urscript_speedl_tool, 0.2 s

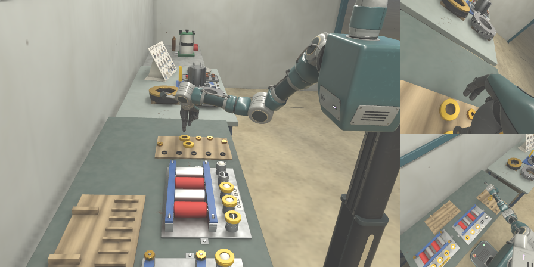R -34 607 1379, 0 100 -1, 19 1 98, 57, tips 15 11 124, 24 83 126, 6 83 125, -10 41 66, -21 39 60. Base. Camera 693, 2 42 91, 100 -5 0

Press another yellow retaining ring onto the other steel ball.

speedl(in_tool([0.019, 0.033, 0.095, -0.02, 0.02, 0.09]), a=5)
rq_move(103)
set_thumb([0.000, 0.000, 0.000])
set_index([0.000, 0.000, 0.000])
set_middle([0.000, 0.000, 0.000])
set_ring([0.000, 0.000, 0.000])
set_little([0.000, 0.000, 0.000])
set_base([0.000, 0.000, 0.00])
